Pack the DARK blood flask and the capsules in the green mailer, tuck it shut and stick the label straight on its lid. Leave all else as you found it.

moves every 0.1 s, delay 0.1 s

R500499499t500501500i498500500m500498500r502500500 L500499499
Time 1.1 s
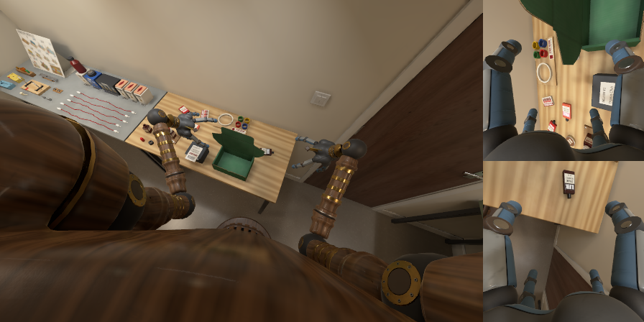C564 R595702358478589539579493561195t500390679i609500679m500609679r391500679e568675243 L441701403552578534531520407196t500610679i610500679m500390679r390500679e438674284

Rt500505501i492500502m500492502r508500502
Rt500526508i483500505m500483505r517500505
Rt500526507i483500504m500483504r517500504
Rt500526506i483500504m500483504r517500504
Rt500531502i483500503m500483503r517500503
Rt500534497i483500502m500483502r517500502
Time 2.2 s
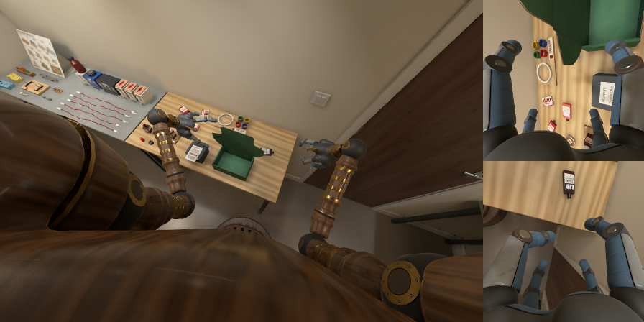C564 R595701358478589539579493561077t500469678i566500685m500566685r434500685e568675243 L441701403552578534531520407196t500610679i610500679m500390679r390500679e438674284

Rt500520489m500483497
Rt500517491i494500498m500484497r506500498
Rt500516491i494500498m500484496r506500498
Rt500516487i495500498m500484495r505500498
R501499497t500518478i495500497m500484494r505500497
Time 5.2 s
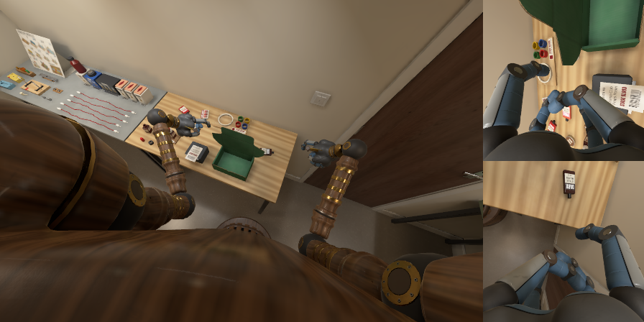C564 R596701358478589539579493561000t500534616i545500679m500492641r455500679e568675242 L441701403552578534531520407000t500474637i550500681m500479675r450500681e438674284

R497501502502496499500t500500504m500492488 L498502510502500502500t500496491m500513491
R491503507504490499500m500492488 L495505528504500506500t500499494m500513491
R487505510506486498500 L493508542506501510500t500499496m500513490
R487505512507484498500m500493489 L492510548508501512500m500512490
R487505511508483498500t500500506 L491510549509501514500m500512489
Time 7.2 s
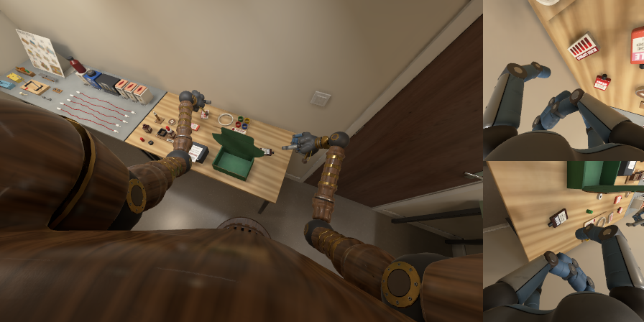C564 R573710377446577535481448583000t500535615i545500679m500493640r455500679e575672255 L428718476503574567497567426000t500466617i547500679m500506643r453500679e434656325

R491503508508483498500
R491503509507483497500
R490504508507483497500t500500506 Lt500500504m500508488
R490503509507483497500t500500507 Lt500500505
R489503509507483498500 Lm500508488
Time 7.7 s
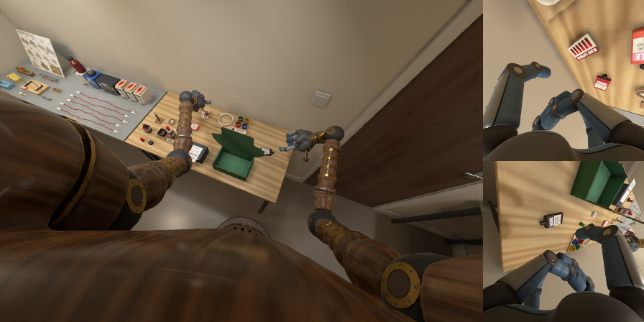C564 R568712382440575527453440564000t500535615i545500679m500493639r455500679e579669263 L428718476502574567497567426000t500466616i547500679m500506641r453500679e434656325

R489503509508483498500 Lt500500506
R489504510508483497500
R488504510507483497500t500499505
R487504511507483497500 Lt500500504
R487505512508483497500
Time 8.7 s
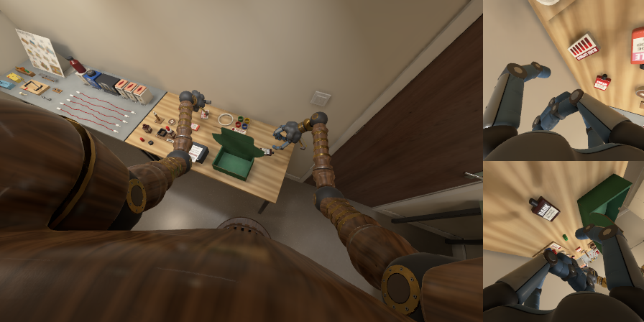C564 R555717393436577508424436510000t500535615i545500679m500493639r455500679e585659284 L428718476503574567497567426000t500465616i547500679m500507640r453500679e434656324

Lm500507490
Rt500499505
R501502499m500493490 L500501499t500501504
R501508499e503505504 L500507499e497505505
R500516499e503514504 L501515499e498514504
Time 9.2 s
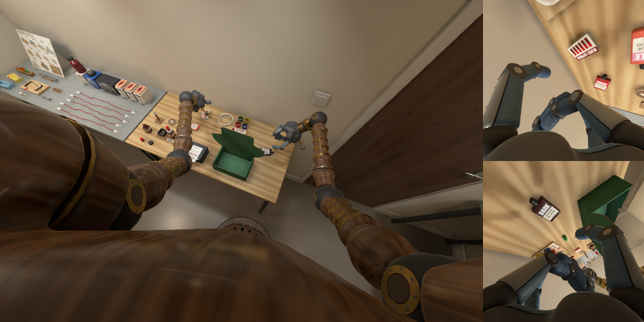C564 R555718393437577508424436509000t500535615i545500679m500493639r455500679e585659284 L428718476503574567497567426000t500465616i547500679m500506639r453500679e434656325

R500523499t500499506m500493490e501519504 L501522499t500500505e499519504
R501525499t500500507e501519504 L500524499t500500506e500518505
R501523498m500493490e501518504 L500522498e500518504
R501519498m500493490e501518504 L501519498e500517504
R501517498t500499507e501518504 L500517498e500517504
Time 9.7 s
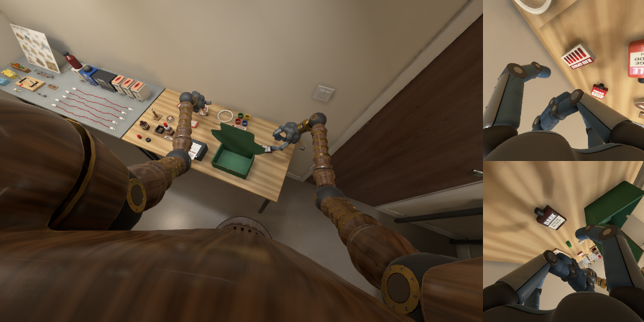C564 R555720393436577507424436509000t500535615i545500679m500493639r455500679e585658284 L428720476503574567497567426000t500465615i547500679m500507639r453500679e433656324

R500518498t500499505e501518504 L500518498e500518504
R500517499e501518504 L501516499t500501505e500518504
R501512499e501516504 L501511499t500501504e500516504
R501504499 Le500507504
Rt500499506 Lt500501505
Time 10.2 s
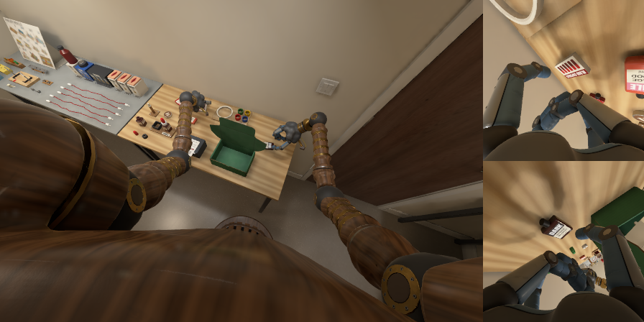C564 R555718393437577508424436509000t500535615i545500679m500493639r455500679e585658284 L428718476503574567497567426000t500465615i547500679m500507640r453500679e433656324

Rt500500507 Lt500500506
hold
hold
R495513501m500495493 L500512505m500505493
R490525503t500498504m500495493 L498524510
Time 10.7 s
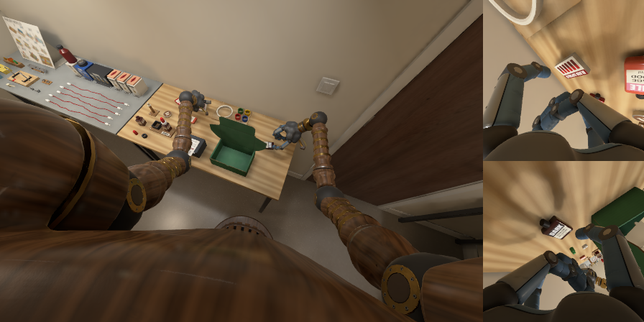C564 R555717394437577508424436509000t500535615i545500679m500493639r455500679e585658284 L428718476503574567497567426000t500465615i547500679m500507639r453500679e433656325

R488528503t500498503m500495493 L498528512t500501503m500505493
R490525502501500500500 L500525511m500505493
R491520500t500499504 L501519507
R494515499t500500505 L501513504
R497507498m500495493 L501505501t500501504
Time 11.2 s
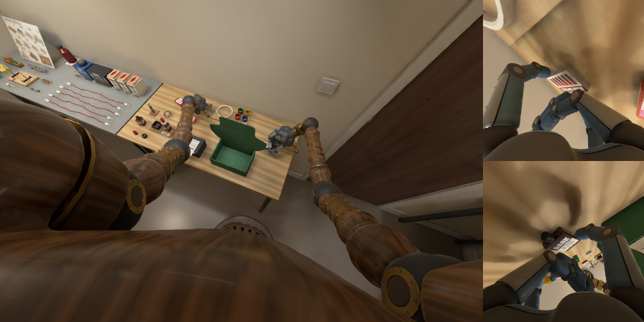C564 R549731395436577507424436509000t500534615i545500679m500493639r455500679e583657287 L427732482503574567497567426000t500466615i547500679m500507639r453500679e433648334

Rt500500506 L501500499t500500505
Rt500500507 Lt500500506
Lt500500507m500505493
R501500499t500499504m500495493
Rt500498503m500495493 Lt500501503m500505493
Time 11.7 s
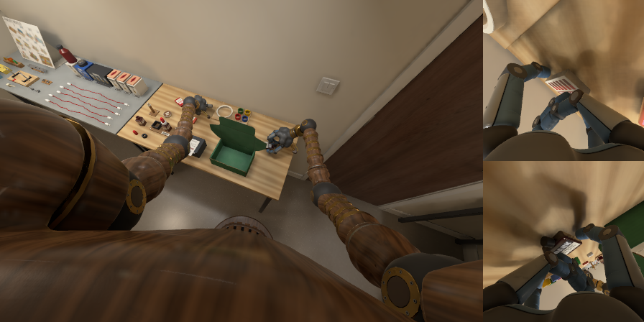C564 R548733395436577508424436509000t500535615i545500679m500493640r455500679e582657287 L427734483503574567497567426000t500465616i547500679m500506640r453500679e433646337

Lm500505493
Rt500499504m500495493 L501497498
hold
Rt500500506 Lt500501505
Rm500495493
Rt500500507 Lt500500506m500505493
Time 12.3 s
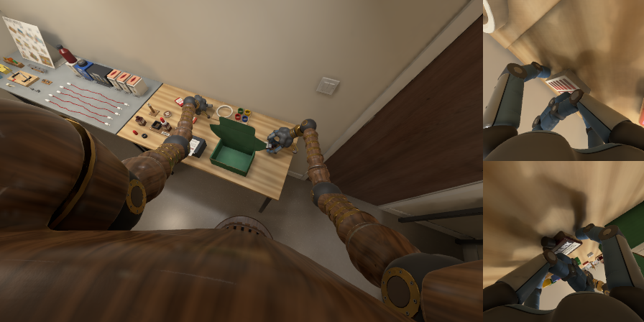C564 R548733395436577508424436509000t500534615i545500679m500493639r455500679e582657288 L427734483503574567497567426000t500465615i547500679m500507639r453500679e433647337

Ri496500501r504500501 Lt500500507
Rt500499504m500495493
Rt500498503i496500501m500495493r504500501 Lt500501503m500505493
Ri496500501r504500501 Lt500502503m500505493
Rt500499504i496500501r504500501
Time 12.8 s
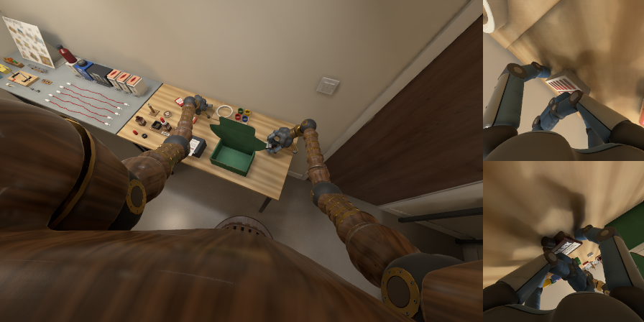C564 R548733395436577508424436509000t500534615i542500680m500493640r458500680e582657288 L427734483503574567497567426000t500465615i547500679m500506639r453500679e433646337

Rt500500505i496500501m500495493r504500501 Lt500501504m500505493
Ri496500501r504500501
Rt500500506i496500501r504500501 Lt500500505
Rt500500507i496500501r504500501 Lt500500506
Ri496500501r504500501 Lt500500507
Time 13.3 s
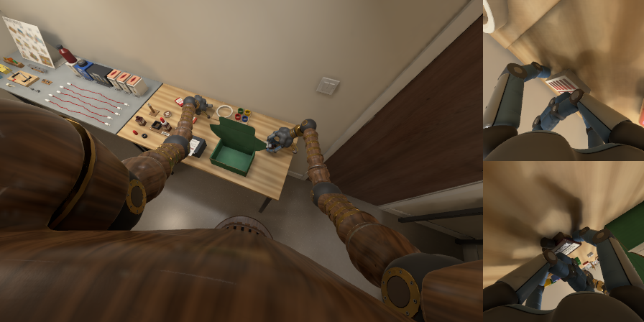C564 R548733395436577508424436509000t500534615i537500682m500493639r463500682e582657288 L427734483503574567497567426000t500466615i547500679m500507639r453500679e433646337

Rt500499504i496499501m500495493r504500501
Rt500499503i496499500m500495493r504500500 Lt500501504
Ri496498500r504499500 Lt500502503m500505493
Ri494497500r506499500
Rt500499505 Lt500501504i496500501r504500501
Ri494497499m500495493r506499499 Lm500505493
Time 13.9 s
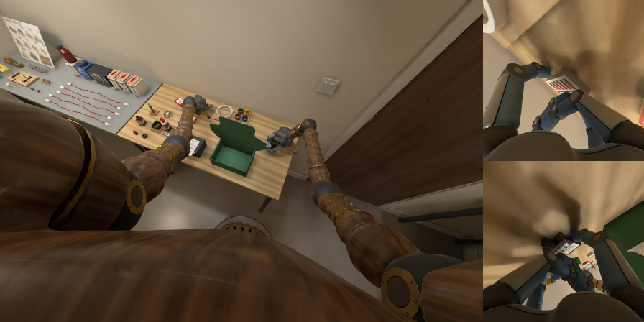C564 R548733396436577508424436509000t500534615i535501684m500493639r465500684e582657288 L427734483503574567497567426000t500466615i547500679m500507639r453500679e433646337

Rt500500506 Lt500500505i496500501r504500501
Rt500500507 Lt500500506i496500501r504500501
Lt500500507i496500501m500505493r504500501
Rt500499504m500495493 Li496500501r504500501
Rt500498503m500495493 Lt500501504i496500501m500505493r504500501
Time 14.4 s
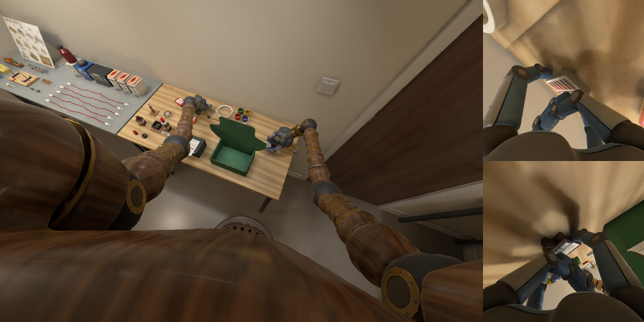C564 R548733396436577508424436509000t500535615i535500685m500493640r465500685e583657288 L427734483503574567497567426000t500465615i542500680m500506640r458500680e433646337

Lt500502503i495500500m500505493r505500500
Li494500499m500505493r506500499
Lt500501504i493500499r507500499
Lr507500499
Lt500500506m500505493
Li493500498r507500498
R500491498500502500500 L501488498t500500507
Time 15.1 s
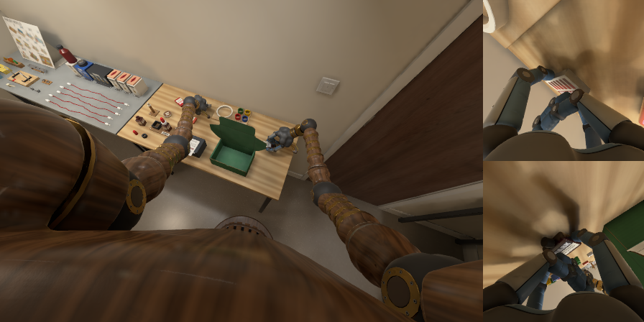C564 R548733396436577508424436509000t500534614i535500685m500492639r465500685e583657288 L427733483503574567497567426000t500465615i538500682m500507639r462500682e433646337

R500473498499505500500 L500469497499501500500
R502457499499509501500m500495493 L499456490499502500500
R504450498499513502500i494501498 L499455478498502500500
R504450497498516503500t500500504 L499462467497503501500
R504450496498518504500t500500505 L497470457497503501500
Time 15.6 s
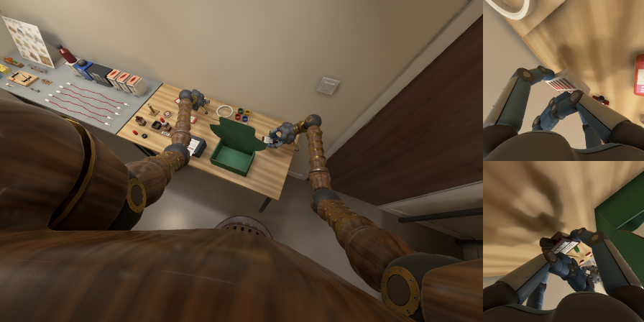C564 R549717395437576515426435520000t500534614i535497685m500492640r465499685e582661280 L427718478504576565495565424000t500465615i538500682m500506640r463500682e432653328

R503451493498518505500 L497479450497503501500
R501451489497518505500t500500506m500495493 L496485447497503501500
R499452483496517505500 L497489446496503500500
R496454476495517505500 L496491445496503500500
R492458469495517505500 L496491444497503501500
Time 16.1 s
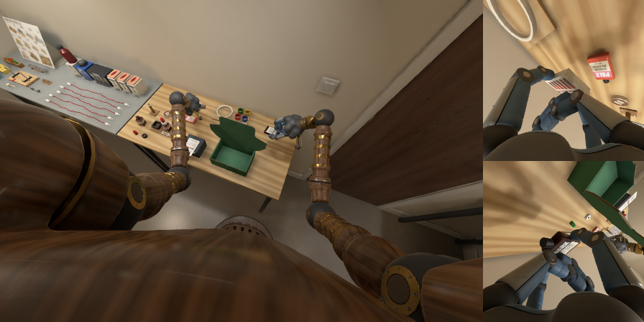C564 R550691392440573532442433546000t500534615i535498685m500492639r465499685e577667269 L424707453506579561490561421000t500465615i538500682m500506639r463500682e433666307

R488463462494515504500 L496490444497503501500
R485469457493514503500 L497489445496504500500
R482475455493514501500 L497486446496503500500
R477482454492513500500 L496484447496503501500
R472488454491513500500 L496482447496503501500
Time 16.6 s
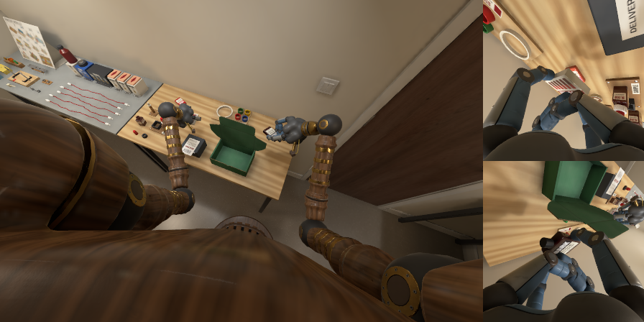C564 R543672372448574542464436568000t500535615i535498685m500493640r465499685e569673254 L422701424508582556485557419000t500465615i538500682m500506639r463500682e438673286

R468494457491514499500 L497481450496503500500
R464503463491514497500 L498482456497503500500
R460512473490514495500 L498486467497502500500
R458520487490515494500 L499494483498501500500
R459526501491515494500
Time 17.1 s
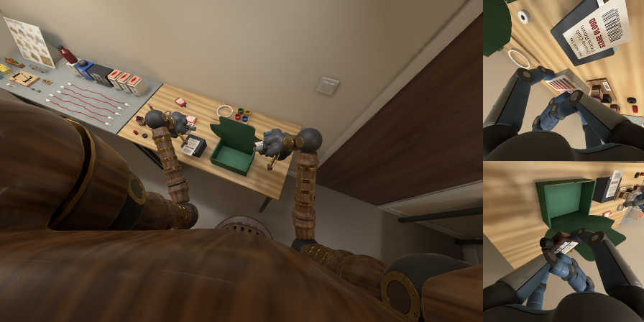C564 R526671353463583541483450585000t500534615i535498685m500493640r465499685e560675241 L420692400510585552481553417000t500465615i538500682m500506640r463500682e442675274

R460530511492515494500 L501500500
R462532518493515493500
R464532522494515493500
R467531524495515494500
R469530524495516494500
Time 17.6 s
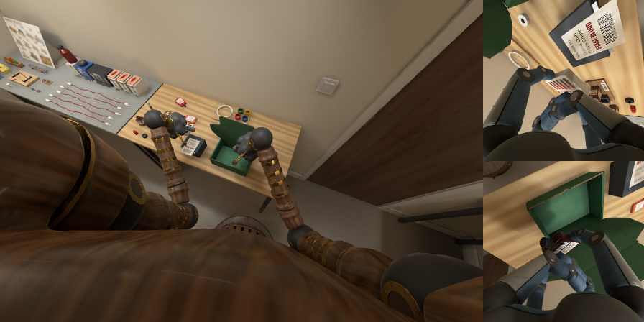C564 R505688359486593535504465594000t500535615i535498685m500493640r465499685e558673253 L420692399510586551480552417000t500465615i538500682m500506639r463500682e443675273

R472527523495516494500
R477521520495516495500 L501499499
R482515515496516497500
R488508509497515498500
R493502503498511498500
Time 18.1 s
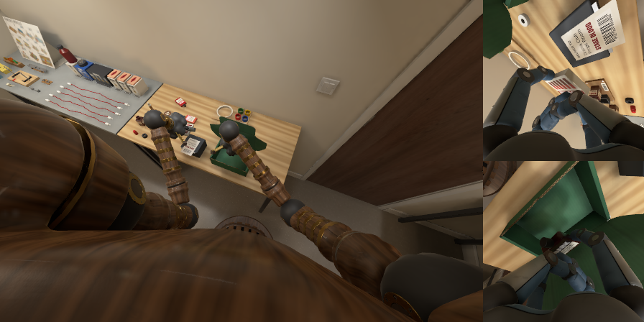C564 R491702370506596527529472592000t500534615i535498685m500493640r465499685e552666275 L420692398510586551480552417000t500465615i538500682m500506640r463500682e443675272

R498499500499506500500
hold
hold
hold
R500499499
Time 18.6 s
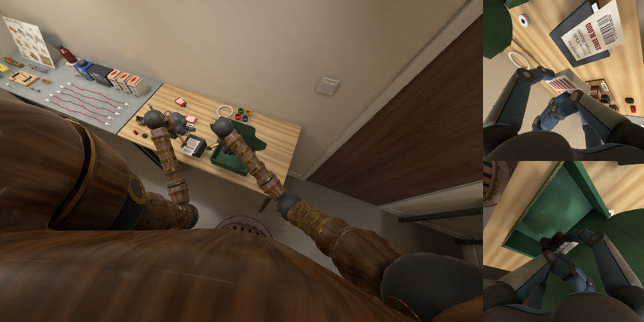C564 R490703371510597524539474588000t500535615i535498685m500493640r465499685e549664279 L420692398510586551480552417000t500465615i538500682m500506639r463500682e443675273

R500499499
L500500499
hold
hold
R502514499
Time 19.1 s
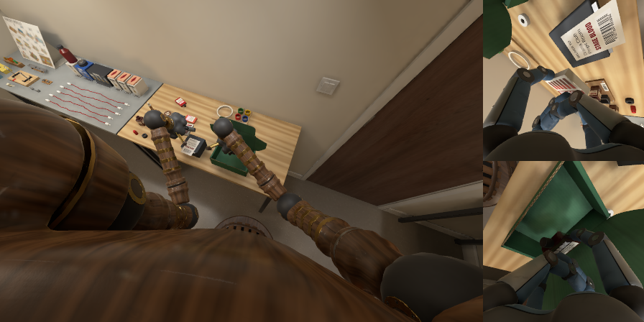C564 R490703372510597524539474589000t500534615i535498685m500493640r465499685e549664279 L420692398510586551480552417000t500465615i538500682m500506639r463500682e443675273

R502530500500499499500e503502498
R502539500e503502497
R501540499500500500500
R501537498
R501531497
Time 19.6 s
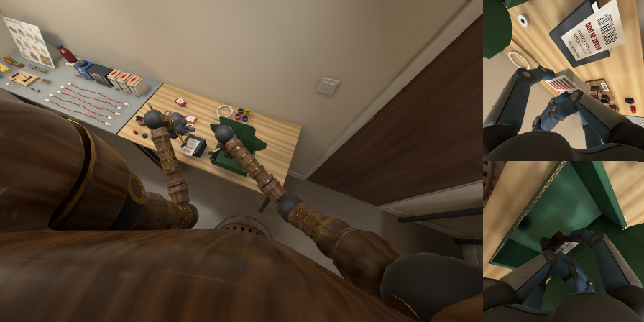C564 R490719372511597523538474589000t500535615i535498685m500493640r465499685e550665277 L420692398510586551480552417000t500464615i538500682m500506639r463500682e443675273

R500524498
R500517498
R501509499
R501502499
hold
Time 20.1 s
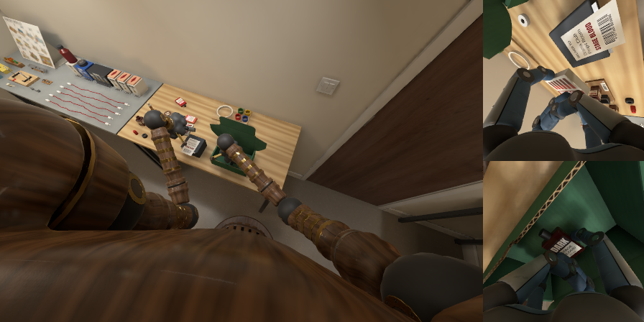C564 R490731372511597524538474589000t500534615i535498685m500493640r465499685e550665275 L420692398510586551480552417000t500465615i538500682m500506639r463500682e443675273

hold
Rt500499505i504500500m500495493r496500500
Rt500500506i504501500
Rt500500507i504501500r496500500
Ri504501500m500495493r496500500
Rt500499504i504501500m500495493r496500500
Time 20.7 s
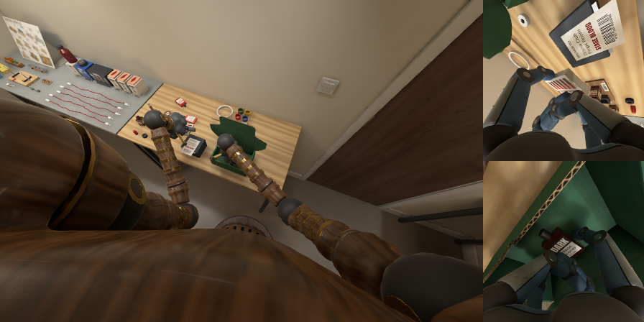C564 R490731372510597524538474589000t500535615i539499685m500493640r462499685e550666275 L420692398510586551480552417000t500465615i538500682m500506640r463500682e443675273

Rt500498503i504501500m500495493r496501500
Ri504501499r496501499
Rt500499504i504500499m500495493r496501499
Rt500500505i504500499r496500499
Ri504500499r496500499
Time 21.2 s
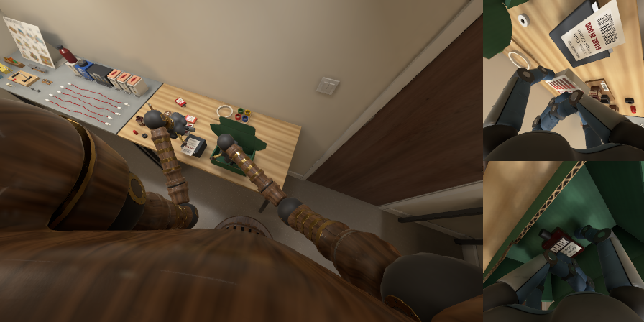C564 R490731372510597524538474589000t500534614i544500684m500492639r456500684e550666275 L420692398510586551480552417000t500465615i538500682m500506639r463500682e443675273

Rt500500506i504500499m500495493r496500499
Rt500500507i504500499r496500499
R501496498i504500499r496500499
R500480497t500499504i502500499m500495493
R499463495t500498503i500500499m500495493r499500499
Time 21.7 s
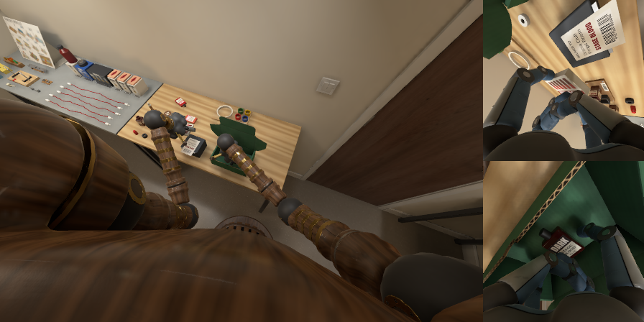C564 R490730372510597524538474589000t500535615i550500683m500493640r451500683e550666275 L420692398510586551480552417000t500465615i538500682m500506640r463500682e443675273

R499457494500497500500i498500499r501500499
R499459494501494499500t500499504i498500499r502500499
R502466494501489498500t500500505i498500499m500495493r502500499
R505474493502484497500i498500499r502500499
R508477492502482496500t500500506i498500498r502500498
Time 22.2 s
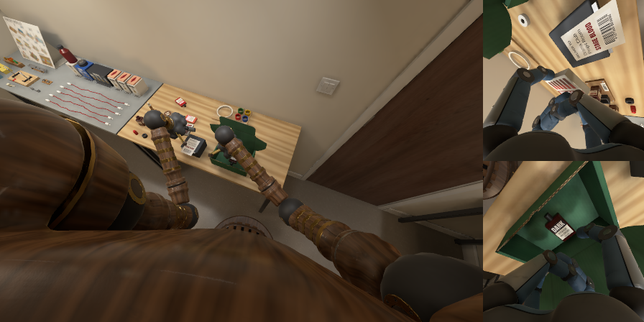C564 R490709369508596527526472592000t500534615i548500681m500492639r452500681e551666275 L420692398510586551480552417000t500465615i538500682m500506640r463500682e443675273

R510475490502482495500t500500507i498500498m500495493
R513473490502482495500i498500499r502500499
R515473489502482495500t500499504m500495493r501500499 L503499497
R518472489502482495500t500499503i499500500m500495493r501500499 L518501492499501500500
R520472489502482496500 L535503486497503500500
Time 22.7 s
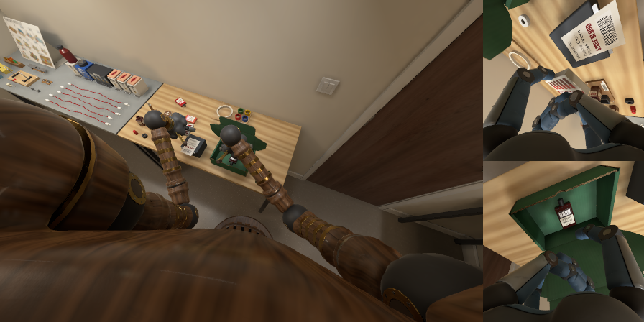C564 R496696365506594533490467594000t500534615i545500679m500493639r455500679e555669269 L421693398510586550480551417000t500465615i538500682m500506639r462500682e443675272

R522472490501482496500t500499504m500495493 L544504480495503501500
R523473492502482496500 L547504476493503501500
R524476494502482496500t500500506 L548503474492503500500
R525478496502482497500 L547503474492503500500
R525482499502482498500t500500507m500495493 L547504475493503501500
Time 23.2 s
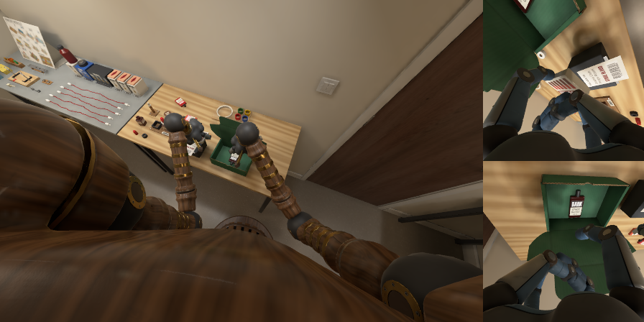C564 R508681361499592538456465583000t500534615i545500679m500492639r455500679e559671263 L445695386512591540475542413000t500464615i538500682m500506639r463500682e447676265

R525486501502482498500m500495493 L548505476494503501500
R523490502502482498500t500499504m500495493 L549507479495503501500
R521493503502482498500t500499503 L550508483497504500500
R520497504502482498500 L552509488499505500500
R518499505501482498500t500499504e511500501 L551510492501505500500e506500496
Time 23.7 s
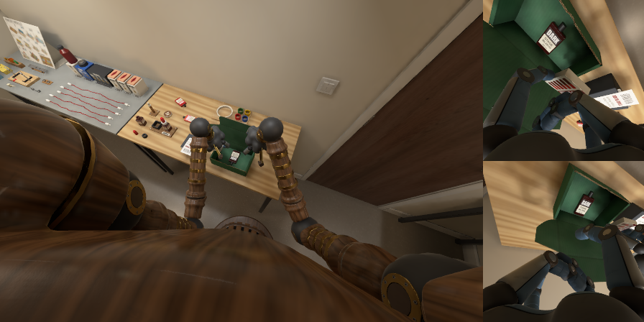C564 R519675362489591539430465562000t500534615i545500679m500493640r455500679e563672259 L471699375512594531469534411000t500465615i538500682m500506640r463500682e449676259

R515501506501482499500t500499505 L545510494501505500500
R514502506501481499500 L537508494501504500500
R512504505501481498500t500500506m500495493 L522503496
R512504505501482498500t500500507 L506500498500501500500
R511504505501482498500
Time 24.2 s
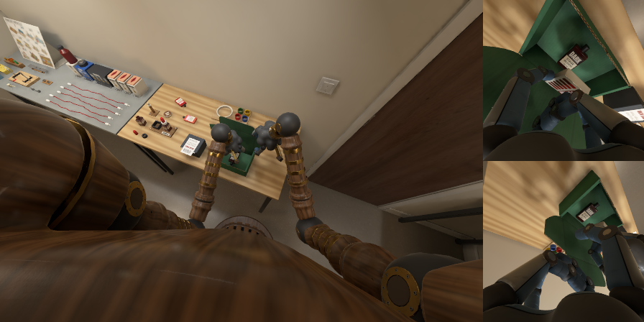C564 R527677366478591535412466532000t500534615i545500679m500492639r455500679e567672259 L489703372513594532463534414000t500465615i538500682m500506640r463500682e451676257

R510504505501482499500t500499504m500495493 L499499499
R510504505501482499500t500499503 L499499499500500499500
R510503504502481498500m500495493 L500499499
R511502503502481498500
R511500503501482498500t500499505
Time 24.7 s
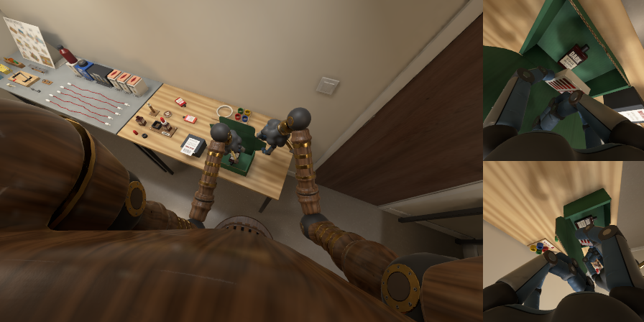C564 R532679368470591528405469498000t500534614i545500679m500492639r455500679e572671262 L489703372514594531463534414000t500465615i538500682m500506640r463500682e451676257

R510498502501484498500t500500506
R508497501501487499500
R505497500501493500500t500500507m500495493
hold
Rt500499504m500495493
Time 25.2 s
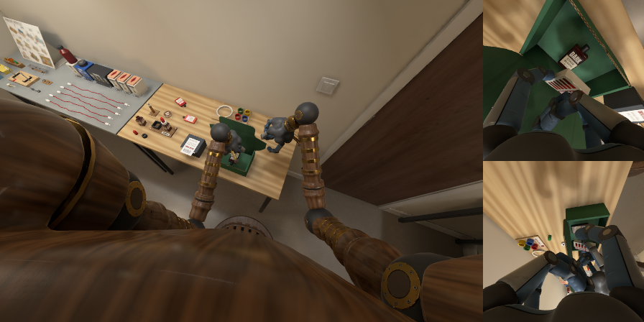C564 R536679369466591522407471476000t500535615i545500679m500493640r455500679e576669266 L489703372514594531463534414000t500465615i538500682m500506640r463500682e451676257

Rt500498503
Rt500487526i484500500m500510520r516500500 L499503499
Rt500450558i487500500m500539539r513500500 L499519499
Rt500442560 L498535498
Rt500449545i497500499 L498543497
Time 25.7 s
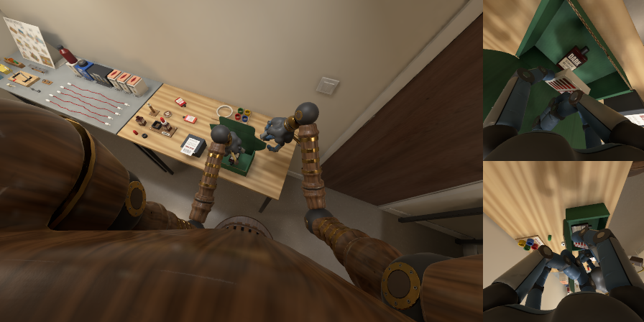C564 R536679369466591522407471477000t500513649i534500680m500514669r466500679e576669266 L489709372514594531463534414000t500465615i538500682m500506639r463500682e451675256

Rt500470516 L499542498
Rt500487505 L500534498
L500524499
L500513499
Rt500499500
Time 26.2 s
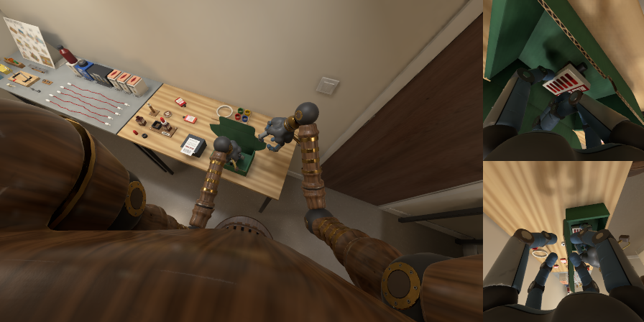C564 R536679369466591522407471477043t500469679i532500679m500531679r468500679e576669266 L489727372514594531463534414000t500465615i538500682m500506640r463500682e451675250

Rt500499500
hold
Lt500502505i505500500m500505493r495500500
Li504500499r496500499
Lt500501506i504500499m500505493r496500499
Lt500500507i504500499m500505493r496500499
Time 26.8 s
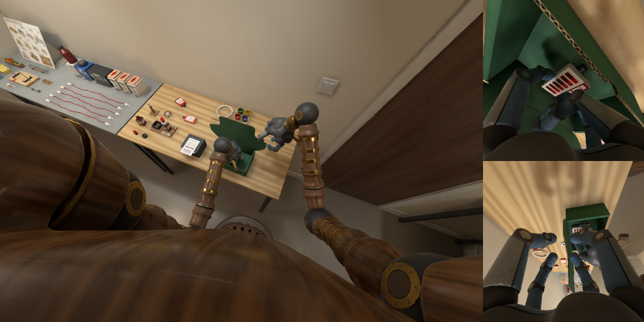C564 R536679369466591522407471477044t500468679i532500679m500531679r468500679e576669266 L489728372514594531463534414000t500465615i540500682m500507639r460500682e451675250

Li504500499r496500499
Lt500501504i504500499m500505493r496500499
Lt500502503i504500499m500505493r496500499
Li503500499m500505493r497500499
Lt500501504
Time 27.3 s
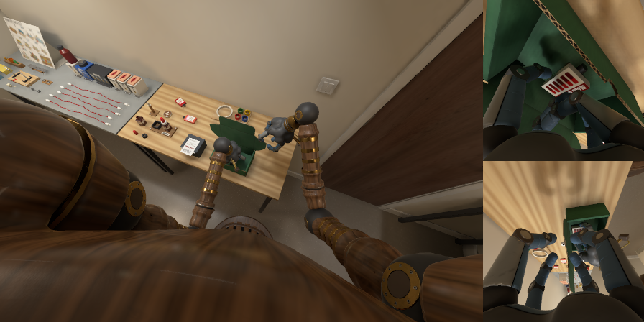C564 R536679369466591522407471477044t500468679i532500679m500531679r468500679e576669266 L489728372514594531463534414000t500465615i545500680m500507639r455500680e451675250

Lm500505493
Lt500500506
hold
Lt500500507
L499497499
L499483497t500501504m500505493
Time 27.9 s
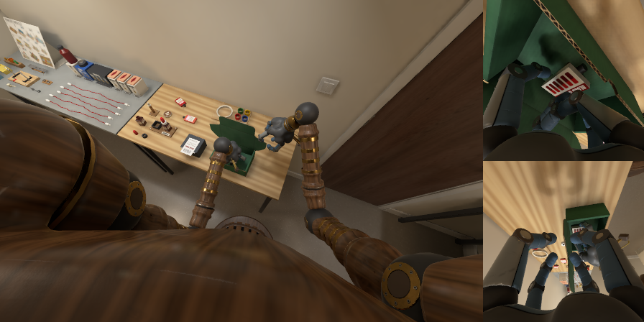C564 R536679369466591522407471477044t500468679i532500679m500531679r468500679e576669266 L489727372514594531463534414000t500465615i547500679m500507640r453500679e451675250

L499467496t500502503m500505493
L499457495
L498457495t500501504
L498473497m500505493
L499491499t500500506
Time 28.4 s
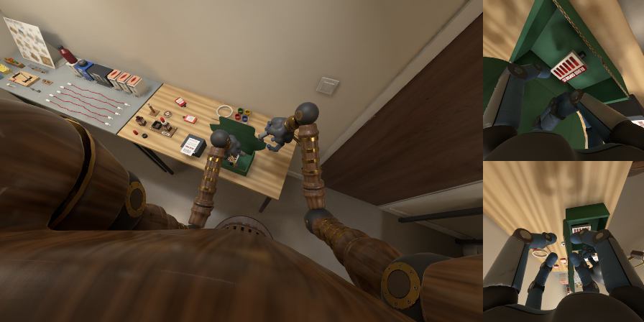C564 R536679370466591522407471477044t500468679i532500679m500531679r468500679e576669266 L488709370514594532463535414000t500466614i547500679m500507639r453500679e451675252

L500499499
Lt500500507m500505493
L499497500t500513528i483500499m500489520r517500499
L492483504500501496500t500551558i485500500m500462539r515500500
L484467508500501490500t500560560m500463535
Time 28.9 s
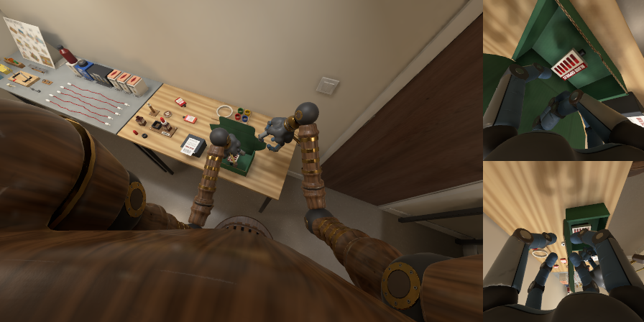C564 R536679369466591522407471477044t500468679i532500679m500531679r468500679e576669266 L488708370514594531463534414000t500468621i541500679m500502650r460500679e451675253

L480456509499501485500
L480451508499502483500t500528515m500490505
L481448508499503483500t500514506
L483448509500504483500t500508503m500498501
L483449513501505484500t500504500
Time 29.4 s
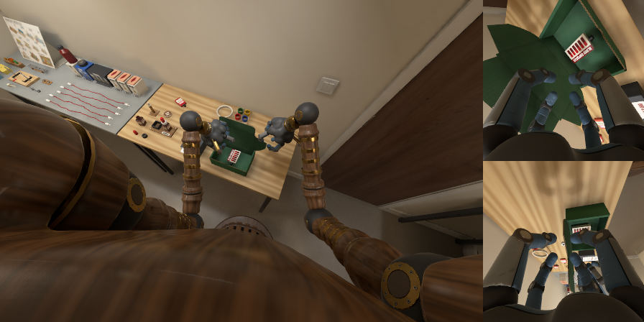C564 R536679369466591522407471477044t500468679i532500679m500531679r468500679e576669266 L479683375541586529471543415042t500530679i532500679m500469679r468500679e448676264

L483451516501506486500t500501499
L484453521502508488500
L484456527503509491500
L484461534505511496500e471484557
L486467539506514500500e466479557
